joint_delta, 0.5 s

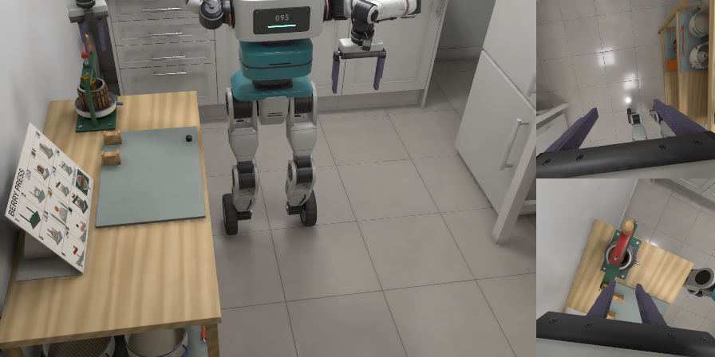R joints 52 141 -62 90 -62 92 123, 81 -667 317, -1 0 -100, -24 97 0, 46. L joints 114 34 -92 83 -71 103 -129, 492 181 335, 0 0 -100, 0 -100 0, 128. Torso joints 383. Base. Camera 2043 -379 1354, -74 13 -66, 16 99 1

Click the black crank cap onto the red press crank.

R519444486695450400550500 L500500500499500500500500 B500500500
